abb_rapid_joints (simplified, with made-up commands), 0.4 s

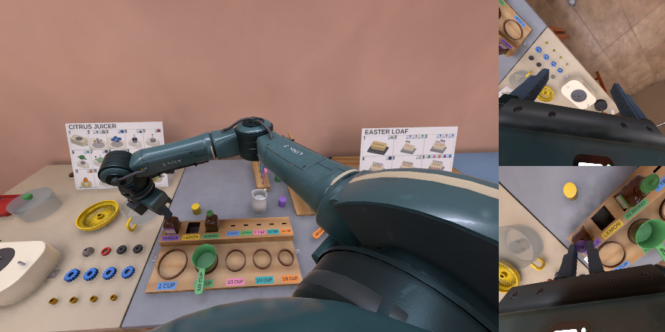R joints 86 14 -95 81 -101 92 135, 505 -56 139, 8 -18 -98, -92 -39 -1, 18. L joints 126 60 -99 96 -69 111 -142, 419 332 402, -1 0 -100, 0 100 0, 110. Torso joints 484. Base. Head -40 38. Camera 95 -55 565, 61 -50 -61, -64 -77 0
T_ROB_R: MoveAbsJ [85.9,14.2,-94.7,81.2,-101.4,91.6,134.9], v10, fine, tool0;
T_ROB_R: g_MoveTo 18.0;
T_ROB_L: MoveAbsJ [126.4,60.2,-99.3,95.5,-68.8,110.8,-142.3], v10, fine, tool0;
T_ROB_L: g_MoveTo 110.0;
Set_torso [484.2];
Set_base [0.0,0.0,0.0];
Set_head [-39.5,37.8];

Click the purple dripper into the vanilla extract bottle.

T_ROB_R: MoveAbsJ [85.5,13.8,-94.8,80.4,-101.3,91.2,134.5], v10, fine, tool0;
T_ROB_R: g_MoveTo 0.1;
T_ROB_L: MoveAbsJ [126.4,60.1,-99.3,95.4,-68.8,110.8,-142.3], v10, fine, tool0;
Set_base [-0.2,0.0,0.0];
